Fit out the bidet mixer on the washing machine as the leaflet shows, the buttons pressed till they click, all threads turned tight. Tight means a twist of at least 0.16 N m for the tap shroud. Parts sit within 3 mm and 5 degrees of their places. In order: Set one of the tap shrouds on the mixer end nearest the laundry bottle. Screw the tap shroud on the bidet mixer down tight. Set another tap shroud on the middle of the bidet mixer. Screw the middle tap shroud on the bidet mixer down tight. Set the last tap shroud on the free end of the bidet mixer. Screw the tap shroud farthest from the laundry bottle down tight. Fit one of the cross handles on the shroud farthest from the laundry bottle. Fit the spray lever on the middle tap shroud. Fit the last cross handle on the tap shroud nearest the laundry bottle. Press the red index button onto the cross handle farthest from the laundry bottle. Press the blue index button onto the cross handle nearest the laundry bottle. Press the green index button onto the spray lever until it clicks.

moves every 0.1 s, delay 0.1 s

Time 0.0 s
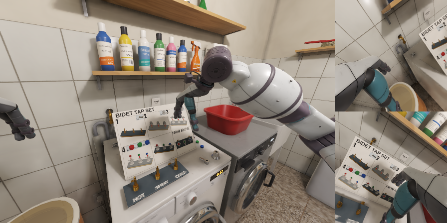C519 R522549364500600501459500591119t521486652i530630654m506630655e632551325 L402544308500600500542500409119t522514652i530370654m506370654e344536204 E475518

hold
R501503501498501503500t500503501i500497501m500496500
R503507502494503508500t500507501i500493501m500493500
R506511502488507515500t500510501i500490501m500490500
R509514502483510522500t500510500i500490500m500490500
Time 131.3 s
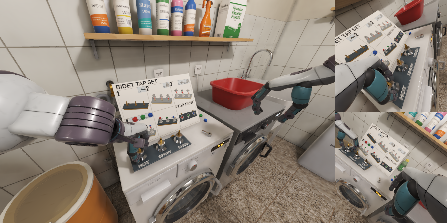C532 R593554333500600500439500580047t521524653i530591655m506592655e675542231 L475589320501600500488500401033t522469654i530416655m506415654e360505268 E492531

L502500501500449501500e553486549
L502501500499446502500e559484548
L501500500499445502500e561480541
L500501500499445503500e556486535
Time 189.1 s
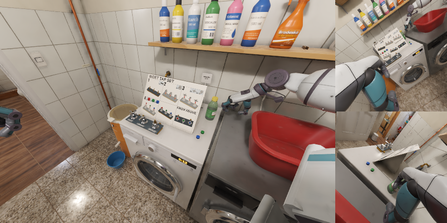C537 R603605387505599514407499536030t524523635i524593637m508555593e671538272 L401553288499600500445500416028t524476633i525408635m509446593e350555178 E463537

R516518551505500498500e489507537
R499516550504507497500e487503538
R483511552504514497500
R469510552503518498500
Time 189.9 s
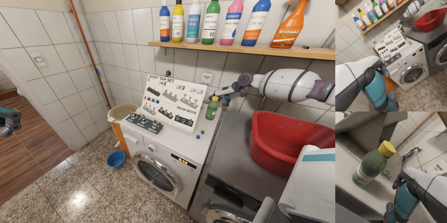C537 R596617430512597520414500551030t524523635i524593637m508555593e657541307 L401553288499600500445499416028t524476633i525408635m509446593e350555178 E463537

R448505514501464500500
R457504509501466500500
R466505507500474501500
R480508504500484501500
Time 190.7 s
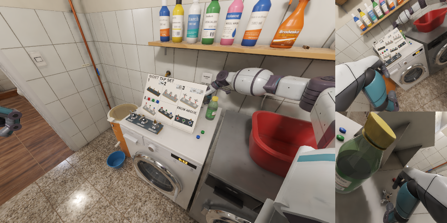C537 R569624438498597524400500491030t524523635i524593637m508555593e637547332 L401553288499600500445499416028t524476633i525408635m509446593e350555177 E463537

R500500500
hold
R498505502500498500500
R496510504500496500500e491500509
R496513504500496500500
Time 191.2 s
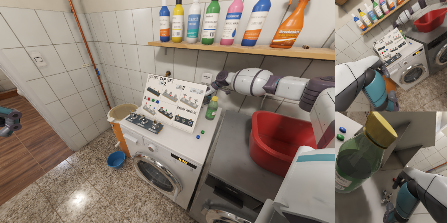C537 R569625439498597524400500491030t524523635i524593637m508555593e637547332 L401553288499600500445499416028t524476633i525408635m509446593e350555178 E463537

R498513504500497500500
R499513501
R500509501
R500505500
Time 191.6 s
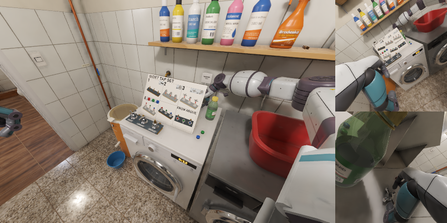C537 R567631440496597524401500486030t524523635i524593637m508555593e633548335 L401553288499600500445499416028t524476633i525408635m509446593e350555177 E463537

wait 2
R500500500
Rt500501498i500500498
Rt501504498i501496498
R500501500t500505499i501495499
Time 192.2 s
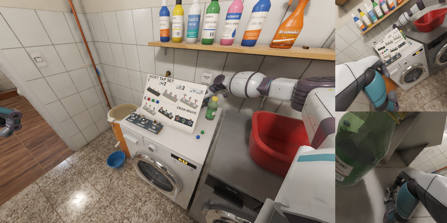C537 R567632440497597524401500486030t524524634i524593636m508555593e633548336 L401553288499600500445499416028t524476633i525408635m509446593e350555177 E463537

Ri501495500
R500501500t500504500i501495500
R500501500t500503500i500495500
R500502500t500503500i500495500
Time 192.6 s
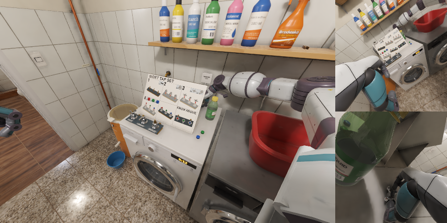C537 R567632440497597524401500486022t524529633i525587635m508555593e633548336 L401553288499600500445499416028t524476633i525408635m509446593e350555177 E463537

Rt500502500i500495500
Rt500503500i501495500
Rt500503500i501495500
Rt500503500i501496501
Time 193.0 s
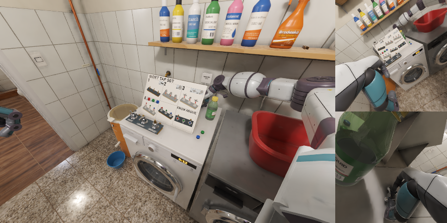C537 R567633440496597524401500486015t524532633i526581635m508555593e633548336 L401553288499600500445499416028t524476633i525408635m509446593e350555178 E463537

Rt500503500i500496501
Rt500499500i500496501
Rt500501499i500498499m500500499
Rt501506497i501495497m500500496
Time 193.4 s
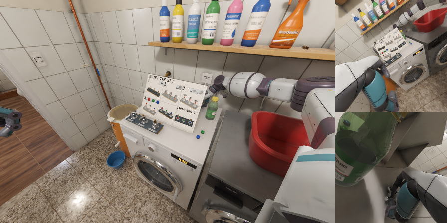C537 R567633440496597524401500486011t524534634i526576636m508555593e633548336 L401553288499600500445499416028t524476633i525408635m509446593e350555178 E463537

Rt501510496i502493496
R500500500t501508497i501494497m500500496
R500493500t500505499i500495499m500500496
R501485500t500503499i500496499m500500496
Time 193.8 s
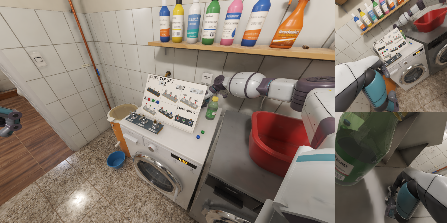C537 R567633440496597524401500486009t525536632i527575634m508555589e633548336 L401553288499600500445499416028t524476633i525408635m509446593e350555177 E463537

R504481498500503500500t500503499m500500496
R509483496500508500500t500504499m500500496
R518485494500515500500t500505498i501494497m500500496
R526487492500521500500t500506498i501493497m500500496
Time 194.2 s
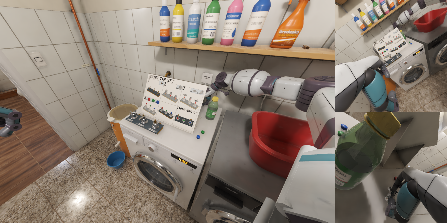C537 R569626439498597524400500491009t524536633i526576635m509555583e636547333 L401553288499600500445499416028t524476633i525408635m509446593e350555177 E463537

R535488490500528500500t501507498m500501497
R542488488500534500500t501508497i501492496
R547487485500536500500t501509497i501491496e536493455
R550484480500536501500i502491496e533493451
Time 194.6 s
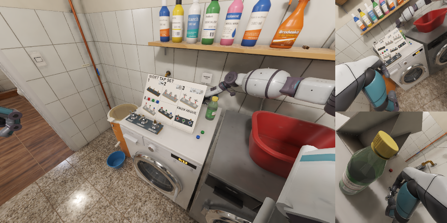C537 R584621435508597523405501531009t524536633i527576635m509556579e649543318 L401553288500600500445500416028t524476633i525408635m509446593e350555177 E463537

R547483472501527501500t501510497i502490496e530493451
R538483461501509500500
R529483451500491500500
R523482444499478500500e520501452
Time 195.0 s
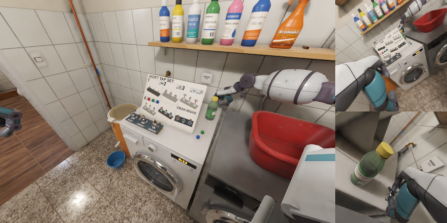C537 R603614423515597520422499563009t524537633i527575635m509556579e662540297 L401553288500600500445500416028t524476633i525408635m509446593e350555177 E463537

R514483443499473500500e517507454
R503485448499476501500
R489488455499483501500
R472492460498490500500
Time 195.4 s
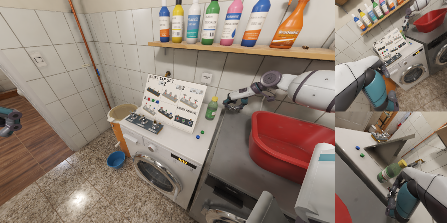C537 R609607400508597524406499535009t524537633i527575635m509556579e669542278 L401553288499600500445500416028t524476633i525408635m509446593e350555178 E463537

R458493463498495500500e503496487
R450494465e501495494
R447494465e501493496
R446494465499501501500e499491501
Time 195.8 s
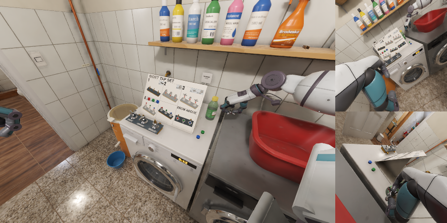C537 R594604384507597524404500526009t524537633i527575635m509556579e671540270 L401553288499600500445499416028t524476633i525408635m509446593e350555178 E463537

R445495467499498501500e497494509
R442496472499490501500e495499521
R440499481500480501500e490505537
R439502491500469500500e483510555
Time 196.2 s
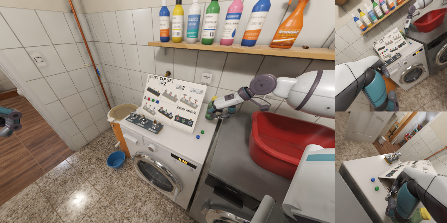C537 R570602370505597524402500521009t524537633i527575635m509556579e670537275 L401553288499600500445499416028t524476633i525408635m509446593e350555178 E463537

R437504498499461500500e474512570
R436504502499458501500
R436504504499464501500
R435503507499477501500
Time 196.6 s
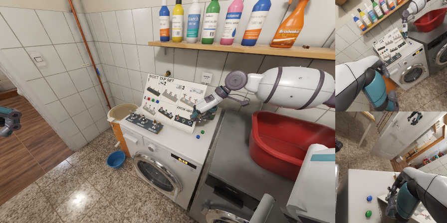C537 R543602367493597524405501470009t524537633i527575635m509556579e660541301 L401553288499600500445499416028t524476633i525408635m509446593e350555178 E463537

R436503510
R437501514500503500500
R438501516501510500500e461502543
R438501516501513500500
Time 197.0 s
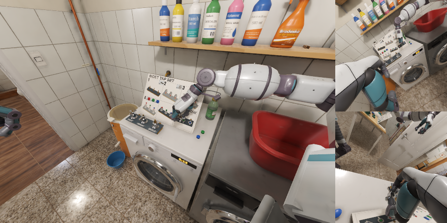C537 R515604372489597521412500453009t524537633i527575635m509556579e642544327 L401553288499600500445499416028t524476633i525408635m509446593e350555178 E463537

R441500516501513501500
R446501514501511501500
R458501512501509501500
R472502508501507501500
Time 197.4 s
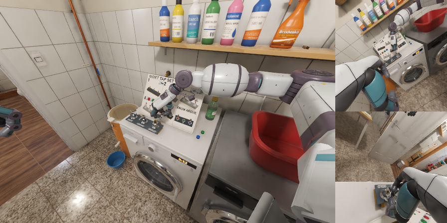C537 R490605379493597522405500469009t524537633i527575635m509556579e624545343 L401553288499600500445499416028t524476633i525408635m509446593e350555178 E463537

R486503505t503510496
R496501502501502501500
R500500501
hold
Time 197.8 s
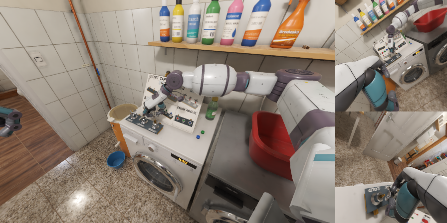C537 R482606381494597523403500475009t525537633i527575635m509556579e617546347 L401553288499600500445499416028t524476633i525408635m509446593e350555178 E463537

hold
R500503497500505501500e503496498
R500507494500510501500
R500509494501510500500
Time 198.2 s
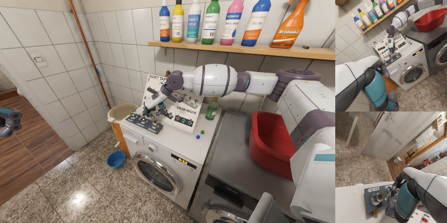C537 R482607380494597524402499478009t525537633i527575635m509556579e618545347 L401553288499600500445499416028t524476633i525408635m509446593e350555177 E463537

R500509495501508500500
R500509498500505500500
R500509499
R499509500
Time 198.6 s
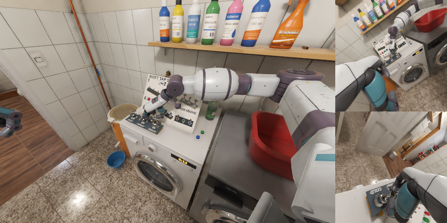C537 R482611379497597525400499490009t525537633i527575635m509556579e619546347 L401553288499600500445499416028t524476633i525408635m509446593e350555178 E463537

R499509500
R500509500
R500510500
R499511501
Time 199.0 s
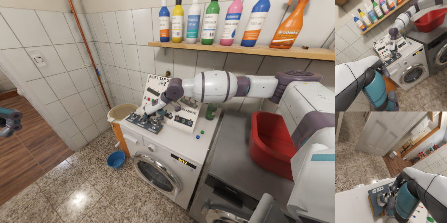C537 R482614379497597524400499490009t525536633i527575635m509556579e618547347 L401553288499600500445499416028t524476633i525408635m509446593e350555178 E463537

R499509501
R499506501
hold
hold
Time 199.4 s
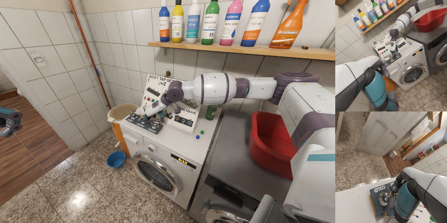C537 R482617379496597525400499490009t525536633i527574634m509556579e618548347 L401553288499600500445500416028t524476633i525408635m509446593e350555178 E463537

Rt500507498i501493497
Rt500502499i500498499
Rt500499500i500500501
Ri500501500
Rt500499500
Rt500499500i500501500
Rt501496500i500503500
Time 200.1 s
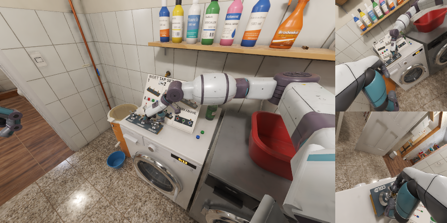C537 R482617379497597524400499490011t525535632i527576634m509556579e618548347 L401553288499600500445499416028t524476633i525408635m509446593e350555178 E463537

Rt500492501i499509500m500499504
Rt500489501i498513500m500500507
Rt499490501i498511500m500500507
Rt499497500m500500507
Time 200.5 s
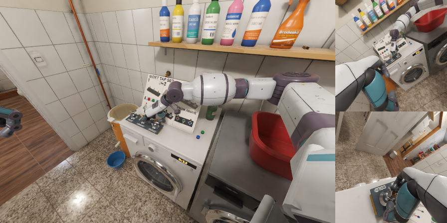C537 R482618379497597524400499490026t525525633i525587635m509555584e618548347 L401553288499600500445499416028t524476633i525408635m509446593e350555177 E463537

Rt499502500m500499506
Ri500500501m500499505
Rt500502500
R500498500
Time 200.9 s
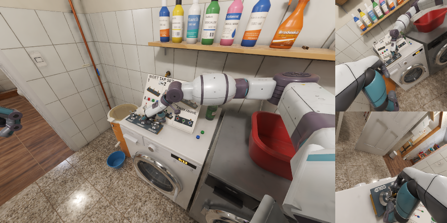C537 R482618379497597525400499490027t524525633i525591635m509554592e618548347 L401553288499600500445499416028t524476633i525408635m509446593e350555177 E463537

R500493500m500500501
R500488500
R500485500
R500486500
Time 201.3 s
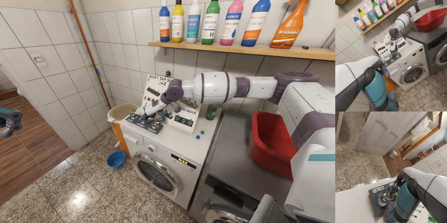C537 R482614379497597525400499490027t524525633i525590635m509554593e618547347 L401553288499600500445499416028t524476633i525408635m509446593e350555177 E463537

R500492499
hold
R500500500
hold
R500499500 L500499500
R500493500e500503499 L500494500e501504506
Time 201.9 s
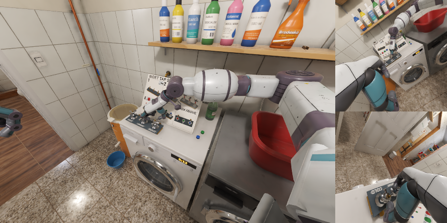C537 R482611379497597524400499490027t524526633i525590635m509554593e619547346 L401553288499600500445499416028t524476633i525408635m509446593e350555177 E463537

R499484501e500506498 L501485499e503504511
R499477501501500500500e500505496 L501477500501500501500e504498512
R500472500e500502496 L501472500e505492512
R501471500e499499495 L501471499e505489512
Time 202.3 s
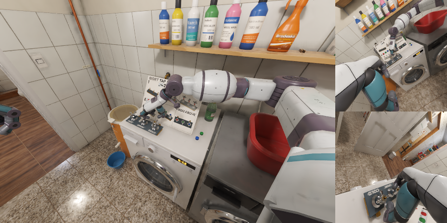C537 R481610380497597525400499490027t524526633i525590635m509554593e618553347 L400552289499600501445500416028t524476633i525408635m509446593e350561182 E463537

R500474500e498496496 L500474499e505486508
R499480500e498494496 L500480500e505485504
R500483500e498497495 L500484501e506487503
R500488500e497500493 L500487501e507490502
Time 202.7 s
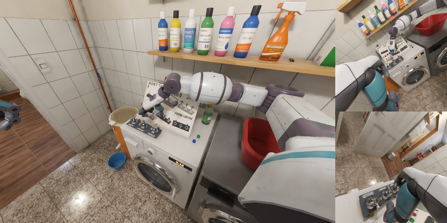C537 R478609383497597525400499490027t524526633i525590635m509554593e615562348 L398552292499600501445500416028t524476633i525408635m509446593e350566189 E463537

R500498499499500500500e497507493 L499496501499500499500e507497501
R501505499e497510496 L499503501e504503501
hold
hold
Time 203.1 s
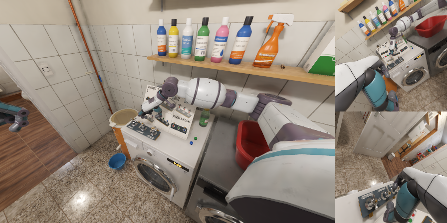C537 R476615386497597524400499490027t524526633i525590635m509554593e611572349 L395557295500600500445500416028t524476633i525408635m509446593e350572192 E463537

hold
L501499499
R500499500e500495501
Re501489502
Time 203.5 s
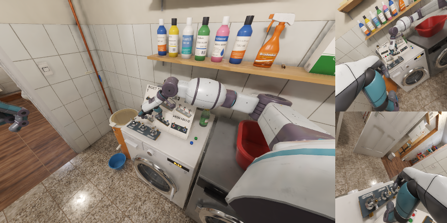C537 R476615386497597524400499490027t524526633i525590635m509554593e612572349 L395557295500600500445500416028t524476633i525408635m509446593e350572192 E463537

Re501484503
Re501483503
Re501483503
Re501484502
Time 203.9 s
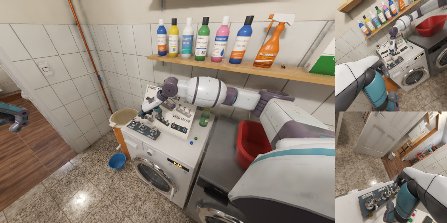C537 R476615386497597525400499491027t524526633i525590635m509554593e612567350 L395557295499600500445500416028t524476633i525408635m509446593e350572192 E463537

Re501485502
R500499500500500500500e500485502
Re500486502
Re500485502
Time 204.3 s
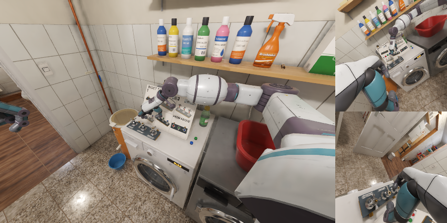C537 R476615386497597525400500491027t524526633i525590635m509554593e613560351 L395557295500600500445500416028t524476633i525408635m509446593e350572192 E463537

Re500486502
Re499486502
Re500487501
Re499487501
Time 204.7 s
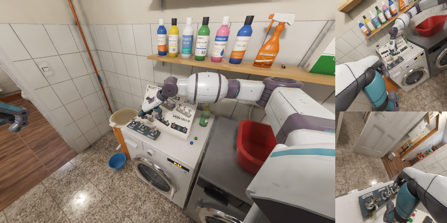C537 R476615386497597525400499490027t524526633i525590635m509554593e613554351 L395557295499600500445500416028t524476633i525408635m509446593e350572192 E463537

Re500486501
Re500487501
hold
hold
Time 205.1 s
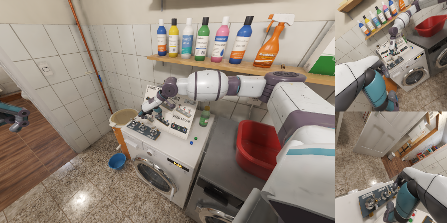C537 R476615386497597525400499490027t524526633i525590635m509554593e612549352 L395557295500600500445500416028t524476633i525408635m509446593e350572192 E463537

hold
hold
R510501499t500501500i500498500
R522502498499501499500t500505500i501495500
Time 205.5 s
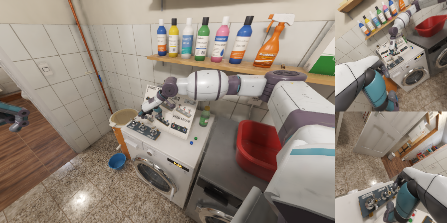C537 R477615386497597525400499490027t524526633i525590635m509554593e612548352 L395557295499600500445500416028t524476633i525408635m509446593e350572192 E463537

R538503497499502499500t500501500i500499499
R550504496500503500500t500503500i500497499m500500499
R560505494500503500500t500499500i500498500m500501500
R564506493500503500500t500501500i500500501
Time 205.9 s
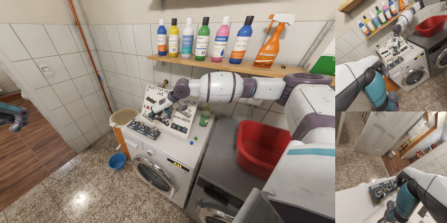C537 R494617384498597524400500494022t524529633i525587635m509554592e625548344 L395557295500600500445500416028t524476633i525408635m509446593e350572192 E463537

R564506494500503500500t500503499i500497499m500500499
R564506495499503500500t500501500i500499500m500499500
R564506494499503499500
R564506495499503499500t500500501i500501501m500500501e536495451
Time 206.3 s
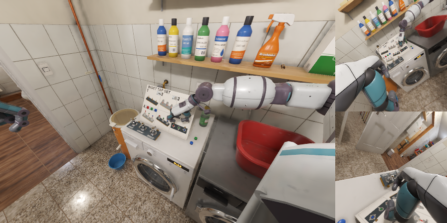C537 R522619382499597525400500498019t524530633i525585635m509554592e645546324 L395557295500600500445500416028t524476633i525408635m509446593e350572192 E463537

R564507498499504500500i500501500e530498452
R564508502498505500500t500501500e527500453
R564510505497505499500
R563510509497506500500
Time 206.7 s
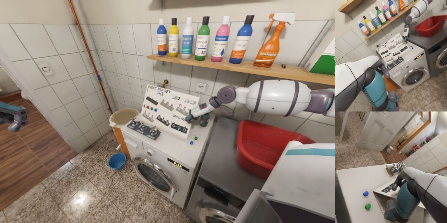C537 R550622381501597523400500504019t524531633i525586635m509554593e659544303 L395556295500600500445500416028t524476633i525408635m509446593e350572192 E463537

R563511511496507500500
R563511512496507500500e510502474
R562512514495508500500e508504479
R560514517495511500500e505503486
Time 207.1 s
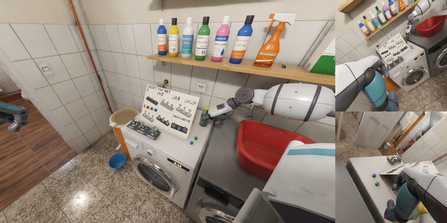C537 R578627385502598518401499514019t524531633i525586635m509554593e665543289 L395556295500600500445500416028t524476633i525408635m509446593e350572192 E463537

R552520525495521500500e502499494
R543525533495531500500
R531527538496535501500
R521525540497536501500
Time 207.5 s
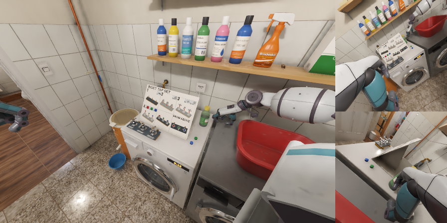C537 R599636396504600508412500547019t524531633i525586635m509554593e666543286 L395556295499600500445500416028t524476633i525408635m509446593e350572192 E463537

R510522542498535501500
R499516547499531502500
R486510552499525502500e480504542
R474504556499519502500e476512546
